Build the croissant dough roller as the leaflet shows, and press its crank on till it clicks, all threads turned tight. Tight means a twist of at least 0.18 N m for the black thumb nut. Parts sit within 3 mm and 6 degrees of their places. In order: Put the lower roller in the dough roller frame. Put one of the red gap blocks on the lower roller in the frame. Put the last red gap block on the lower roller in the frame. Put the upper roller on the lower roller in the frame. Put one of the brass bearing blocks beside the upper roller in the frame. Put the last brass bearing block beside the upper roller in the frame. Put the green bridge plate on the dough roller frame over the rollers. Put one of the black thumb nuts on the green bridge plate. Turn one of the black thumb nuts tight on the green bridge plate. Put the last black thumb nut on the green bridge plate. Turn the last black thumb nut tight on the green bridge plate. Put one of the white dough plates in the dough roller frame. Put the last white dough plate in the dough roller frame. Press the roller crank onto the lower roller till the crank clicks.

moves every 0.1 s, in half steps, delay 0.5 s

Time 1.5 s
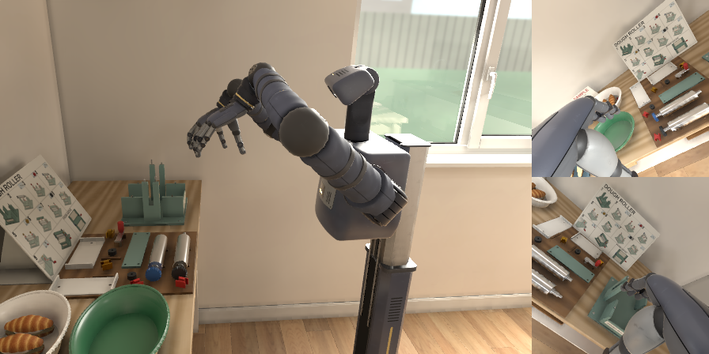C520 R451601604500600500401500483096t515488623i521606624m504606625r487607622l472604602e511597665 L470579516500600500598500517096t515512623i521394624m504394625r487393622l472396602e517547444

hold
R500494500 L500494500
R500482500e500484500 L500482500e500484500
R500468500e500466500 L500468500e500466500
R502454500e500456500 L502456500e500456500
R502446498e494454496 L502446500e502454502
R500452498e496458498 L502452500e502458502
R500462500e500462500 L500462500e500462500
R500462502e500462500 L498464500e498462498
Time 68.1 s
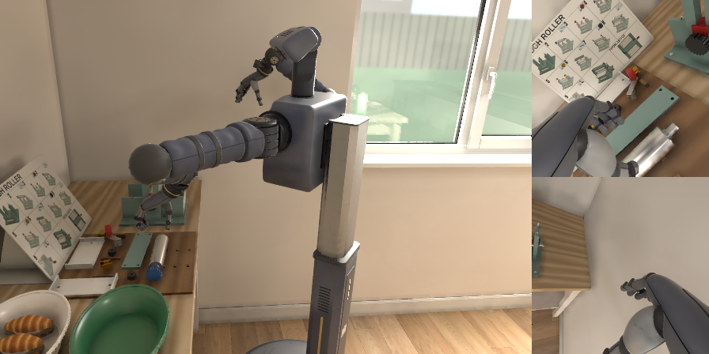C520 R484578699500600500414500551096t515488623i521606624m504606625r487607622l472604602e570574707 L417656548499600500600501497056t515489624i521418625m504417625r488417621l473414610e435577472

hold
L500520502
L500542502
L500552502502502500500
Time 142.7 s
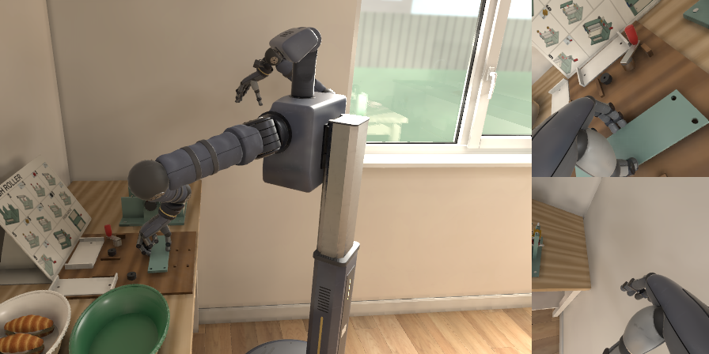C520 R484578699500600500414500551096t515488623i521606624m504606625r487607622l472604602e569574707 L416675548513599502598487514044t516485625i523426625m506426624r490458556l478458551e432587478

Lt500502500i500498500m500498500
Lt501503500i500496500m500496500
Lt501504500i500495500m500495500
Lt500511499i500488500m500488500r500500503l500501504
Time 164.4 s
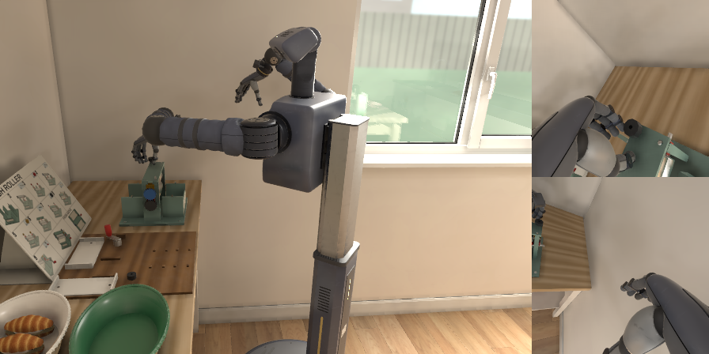C520 R484578698500600500414500551096t515488623i521606624m504606625r487607622l472604602e569574707 L387633652500600500588500452030t515476624i521431625m504430626r488430622l472428609e420578562

L438498456i500499500e481498465
L455500437r500501500
L495502439t497499500
L526500459t494495499r500499500
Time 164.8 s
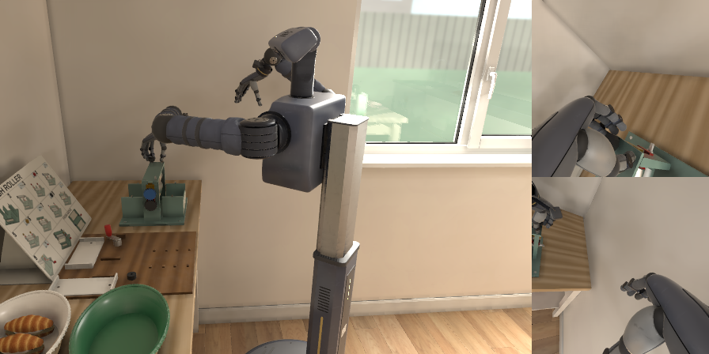C520 R483578699500600500414500551096t515488623i521606624m504606625r487607622l472604602e569574707 L392633664500600499588499452031t515476624i521431625m504429626r487426622l472428609e425578572

R500500500 L543500508
L543498548t500499500
L546500572
L536502567i501508499
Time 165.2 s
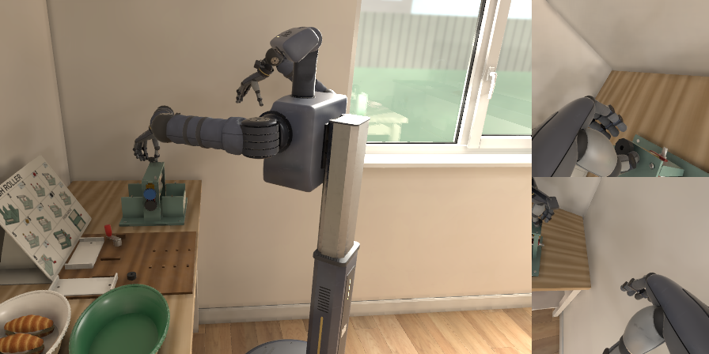C520 R484578699500600500414500551096t515488623i521606624m504606625r487607622l472604602e569574707 L383633656500600500587500452033t518479625i521431625m504431625r488431622l472428609e420578563

R507500504 L496500536m501507499e522496540
L454498496i500501500r500505499
R499498494 L438498456m500501500r500502500
R493498492 L455502435i500499500m500499500
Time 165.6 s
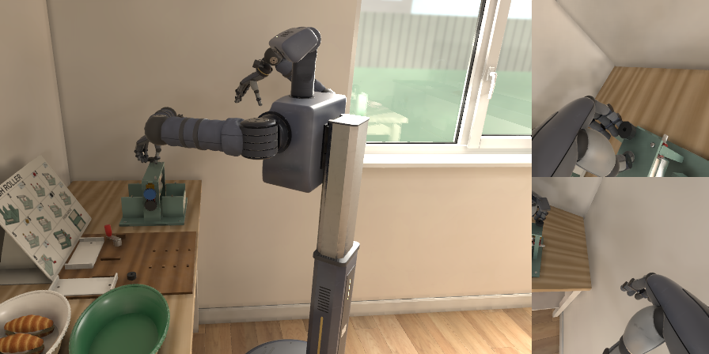C520 R483578698500600500414500551096t515488623i521606624m504606625r487607622l472604602e569574707 L389633658500600500588500453034t514475624i521426626m503427626r488430622l472428609e423579568

L493502437
R496500499 L524502458t494495499
L543500509
L542498550t500499500e521494544
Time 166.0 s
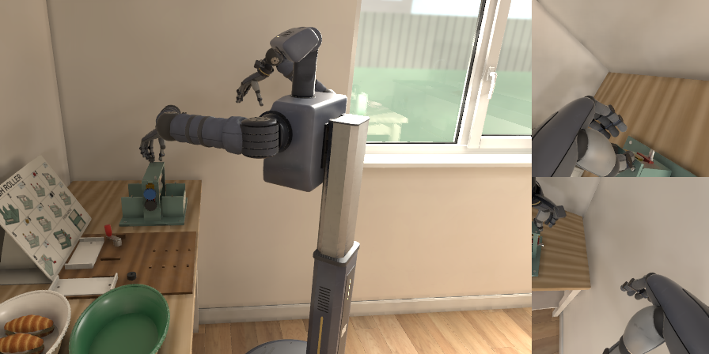C520 R485578700500600500414500551096t515488623i521606624m504606625r487607622l472604602e570574707 L386633663500600499587500451029t515476624i521431625m504431625r487430621l472428609e424579570

R505500505 L546500572t501500500
L536500567i501508499
R507500504 L496500536i500503500m501506499
L454500496i500501500
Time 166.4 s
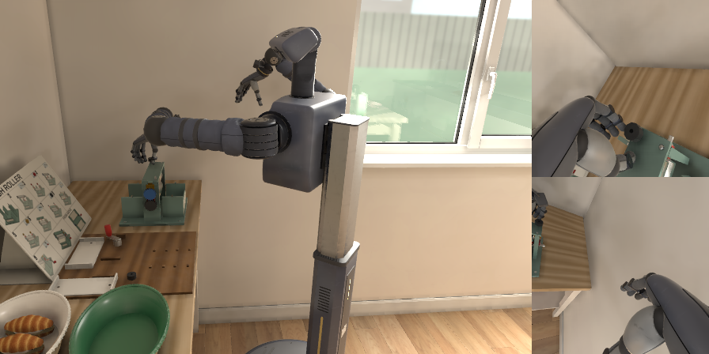C520 R483578698500600500414500551096t515488623i521606624m504606625r487607622l472604602e569574707 L386633653500600500588500452030t515476624i521430625m504430625r488430622l472428609e420579562

R499498494 L439498454i500499500
R493498492 L455500435
L493500439e468490433
L524500458t494495499
